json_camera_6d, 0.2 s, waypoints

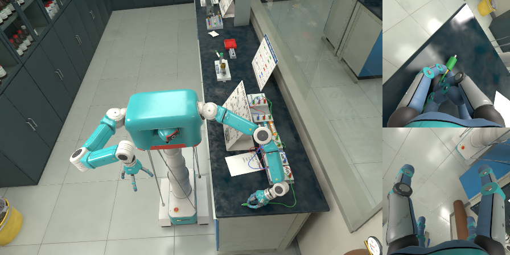R -269 242 1229, 8 66 74, 100 -8 -5, 126, tips 0 -73 123, 72 0 123, 0 72 123, -72 0 123. L 331 434 1406, -65 54 54, -76 -39 -52, 0, tips 0 -18 96, 8 0 124, 0 17 67, -7 0 124. Base. Camera 2226, -8 -66 -74
{"right": {"position": [-0.269, 0.242, 1.229], "rotation": [-0.027, -0.745, 0.667, 0.996, -0.077, -0.045], "gripper": 0.126, "thumb": [0.000, -0.073, 0.123], "index": [0.072, 0.000, 0.123], "middle": [0.000, 0.072, 0.123], "ring": [-0.072, 0.000, 0.123]}, "left": {"position": [0.331, 0.434, 1.406], "rotation": [0.072, 0.743, -0.665, -0.758, -0.393, -0.521], "gripper": 0.000, "thumb": [0.000, -0.018, 0.096], "index": [0.008, 0.000, 0.124], "middle": [0.000, 0.017, 0.067], "ring": [-0.007, 0.000, 0.124]}, "base": [0.000, 0.000, 0.000]}

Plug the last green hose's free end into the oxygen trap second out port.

{"right": {"position": [-0.269, 0.242, 1.229], "rotation": [-0.027, -0.744, 0.668, 0.996, -0.077, -0.045], "gripper": 0.126, "thumb": [0.000, -0.073, 0.123], "index": [0.072, 0.000, 0.123], "middle": [0.000, 0.072, 0.123], "ring": [-0.072, 0.000, 0.123]}, "left": {"position": [0.330, 0.424, 1.394], "rotation": [0.085, 0.742, -0.665, -0.760, -0.384, -0.525], "gripper": 0.000, "thumb": [0.000, -0.023, 0.085], "index": [-0.002, 0.000, 0.119], "middle": [0.000, 0.017, 0.078], "ring": [0.003, 0.000, 0.118]}, "base": [0.000, 0.000, 0.000]}
